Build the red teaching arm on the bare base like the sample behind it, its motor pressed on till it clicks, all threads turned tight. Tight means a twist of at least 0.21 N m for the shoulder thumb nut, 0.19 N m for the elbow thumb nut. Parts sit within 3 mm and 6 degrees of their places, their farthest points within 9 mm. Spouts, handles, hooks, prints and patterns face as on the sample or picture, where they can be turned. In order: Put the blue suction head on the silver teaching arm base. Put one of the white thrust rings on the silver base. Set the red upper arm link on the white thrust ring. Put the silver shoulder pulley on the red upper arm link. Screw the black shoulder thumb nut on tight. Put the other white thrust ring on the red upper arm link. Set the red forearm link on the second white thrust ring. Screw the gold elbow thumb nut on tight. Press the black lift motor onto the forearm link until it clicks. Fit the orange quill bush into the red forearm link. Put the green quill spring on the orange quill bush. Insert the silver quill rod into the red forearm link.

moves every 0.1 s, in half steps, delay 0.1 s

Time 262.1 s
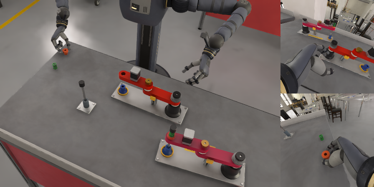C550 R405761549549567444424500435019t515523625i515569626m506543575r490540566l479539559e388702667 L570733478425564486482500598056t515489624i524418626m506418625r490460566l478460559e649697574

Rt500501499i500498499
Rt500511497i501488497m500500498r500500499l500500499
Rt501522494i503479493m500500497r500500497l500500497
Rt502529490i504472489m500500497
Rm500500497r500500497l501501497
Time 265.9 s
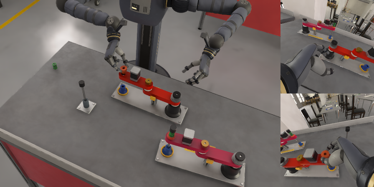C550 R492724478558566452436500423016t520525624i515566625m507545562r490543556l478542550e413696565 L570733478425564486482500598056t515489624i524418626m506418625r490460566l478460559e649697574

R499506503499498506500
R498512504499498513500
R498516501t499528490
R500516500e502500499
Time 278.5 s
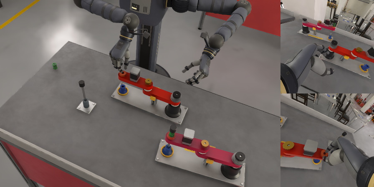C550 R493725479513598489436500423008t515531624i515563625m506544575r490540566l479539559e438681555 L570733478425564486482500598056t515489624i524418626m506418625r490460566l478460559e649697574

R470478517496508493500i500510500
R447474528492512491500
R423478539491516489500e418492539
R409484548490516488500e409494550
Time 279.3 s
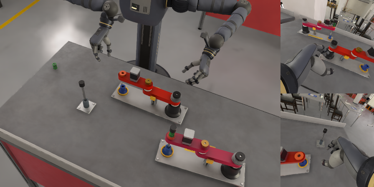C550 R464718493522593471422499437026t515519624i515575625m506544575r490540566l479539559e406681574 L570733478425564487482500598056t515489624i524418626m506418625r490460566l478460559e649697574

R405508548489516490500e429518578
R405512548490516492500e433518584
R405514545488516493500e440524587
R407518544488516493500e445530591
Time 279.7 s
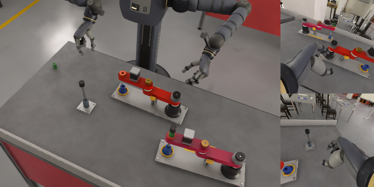C550 R442720503525588460415500447026t515519624i515575625m506544575r490540566l479539559e391686593 L570733478425564487482500598056t515489624i524418626m506418625r490460566l478460559e649697574

R407522544488516493500e453532593
R408528546488516493500e460536596
R410534545487516494500e468532597
R410540542487516494500
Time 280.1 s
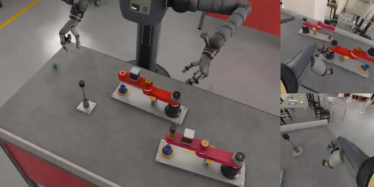C550 R422725513524583449409500458026t515519624i515575625m506544575r490540566l479539559e382693614 L570733478425564486482500598056t515489624i524418626m506418625r490460566l478460559e649697574

R415548539486516493500
R420556535484516494500
R429568530485516495500
R440578522486516497500
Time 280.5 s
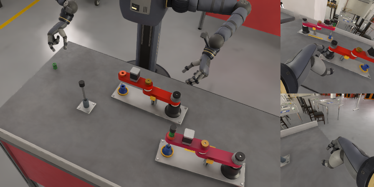C550 R406734520521576439405500468026t515519624i515575625m506544575r490540566l479539559e380699628 L570733478425564487482500598056t515489624i524418626m506418625r490460566l478460559e649697574

R458576513486516497500
R477568505489512498500
R490552499492508498500
R496536498494506499500e500504488
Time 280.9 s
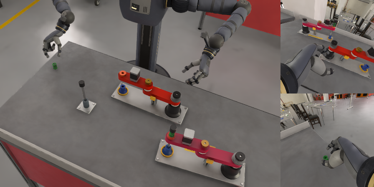C550 R395751523515568429402500479026t515519624i515575625m506544575r490540566l479539559e380706634 L570733478425564486482500598056t515489624i524418626m506418625r490460566l478460559e649697574

R501516497e499498491
R502502499
hold
hold
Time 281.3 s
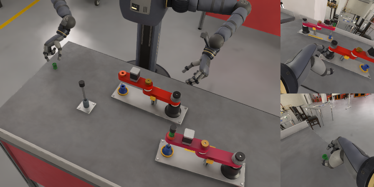C550 R395755522514567427402500481026t515519624i515575625m506544575r490540566l479539559e380705633 L570733478425564486482500598056t515489624i524418626m506418625r490460566l478460559e649697574

R501520494500502500500t500506500i500497500
R502538489i500496500
R503538486t500506500i500496500
R502528489t500505500i500496500
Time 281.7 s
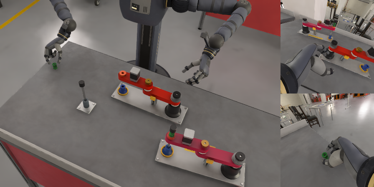C550 R396761520514567427402500481019t515524624i515572625m506544574r490540566l479539559e381708629 L570733478425564486482500598056t515489624i524418626m506418625r490460566l478460559e649697574

R501516494t500504500i500496500
R501508497t500504500i500496500
Rt500504500i499496500
Rt500504500i499496500
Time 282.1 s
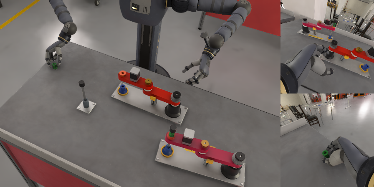C550 R396763519514567427402500481011t515530625i515567625m506544574r490540566l479539559e381709628 L570733478425564486482500598056t515489624i524418626m506418625r490460566l478460559e649697574

Rt500504500i500496500
Rt500505500i501495500
Rt500503499i500497499
Rt501508497i501492497m500500498r500500498l500500499
Rt501513496i502487496m500500497r500500497l501500497
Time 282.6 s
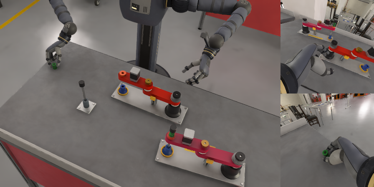C550 R396763519514567427402500482008t515532625i515565625m506544574r490540566l479539559e381709628 L570733478425564486482500598056t515489624i524418626m506418625r490460566l478460559e649697574

Rt501514495i502487496m500500497r500500497
R500496500m500500497r500500497l501501497
R500480500m500500497r500500497
R503458498500496500500m500500497r500500497l500500498
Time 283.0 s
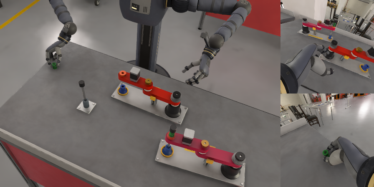C550 R396763519514567427402500482006t515533624i515564625m506544571r490540563l479540556e381709628 L570733478425564486482500598056t515489624i524418626m506418625r490460566l478460559e649697574

R513434494500492500500m500500497r500500497l500500498
R524418489500492500500
R541414483500490500500m500500497r500501497l500501498e498474487
R555416474500490500500e500470467
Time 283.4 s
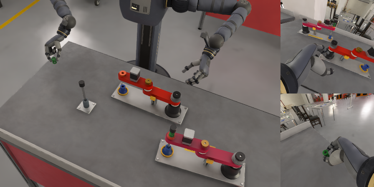C550 R399750518517567428403500478006t515533624i515564625m506544567r490540559l479540554e380705629 L570733478425564486482500598056t515489624i524418626m506418625r490460566l478460559e649697574

R566424469500490500500i502487496m500500497l500501498
R573434466500490500500
R581444463500490500500m500501498r499501499l500501499
R585452461500490500500
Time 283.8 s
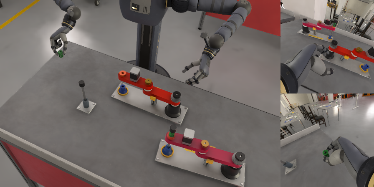C550 R415731511523567429405500469006t515533624i515564625m506544564r490541557l478541551e382699616 L570733478425564486482500598056t515489624i524418626m506418625r490460566l478460559e649697574

R588460459500490500500e521478419
R590464458500490500500r500502499e527474418
R592470459500490500500e535480415
R592476459499490498500e538484420
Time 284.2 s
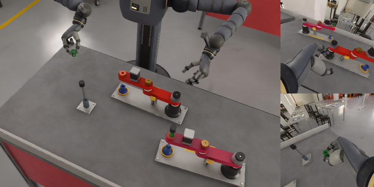C550 R432723503527567431407500463007t515533624i515564625m506545563r490542556l478542551e386695602 L570733478425564486482500598056t515489624i524418626m506418625r490460566l478460559e649697574

R594480457499490498500e544482421
R594484457500490500500
R594488457500490500500
R596492456500490500500e560494427
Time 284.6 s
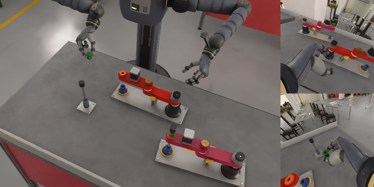C550 R456719493533567434411500455007t515533624i515564625m506545563r490543556l478542551e399692580 L570733478425564486482500598056t515489624i524418626m506418625r490460566l478460559e649697574

R596496456500490500500e563494432
R594500457498488501500e563498439
R594508457498488501500e568500443
R591512460499490498500e565506450
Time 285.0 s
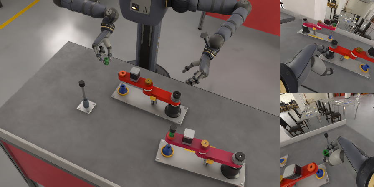C550 R477718483538567437415500448007t515533624i515564625m506545563r490543556l478542551e414691565 L570733478425564486482500598056t515489624i524418626m506418625r490460566l478460559e649697574

R568516469499492498500e551510464
R543518481500492500500e530510480
R519516492e513508491
R503510498
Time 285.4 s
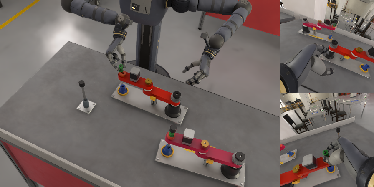C550 R491722477543567439418500443007t515533624i515564625m506545563r490543556l478542551e422693560 L570733478425564486482500598056t515489624i524418626m506418625r490460566l478460559e649697574

R500504500
hold
hold
hold
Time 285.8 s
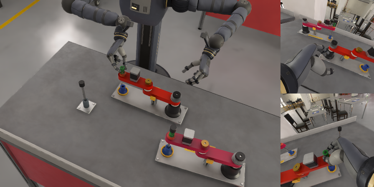C550 R491723477543567439418500443007t515533624i515564625m506545563r490543556l478542551e422693560 L570733478425564486482500598056t515489624i524418626m506418625r490460566l478460559e649697574

hold
hold
R501504504497498499500
R503508508
R503512505
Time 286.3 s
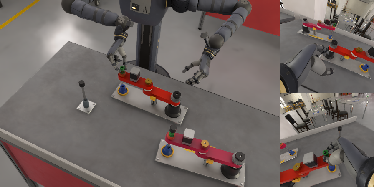C550 R491724477543566439419500442007t515533624i515564625m506545563r490543556l478542551e421694560 L570733478425564486482500598056t515489624i524418626m506418625r490460566l478460559e649697574

R501510502
hold
hold
R500500500t501510497i501490497
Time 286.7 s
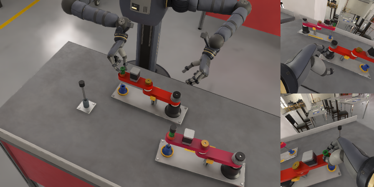C550 R492725478543566439419500442007t515533624i515564625m506545563r490543556l478542551e421695560 L570733478425564486482500598056t515489624i524418626m506418625r490460566l478460559e649697574

R500498500t500503499i500497499
Rt500499500i500501500
Rt500498500i500502500
Rt500497500i500503500
Rt500496500i500504500
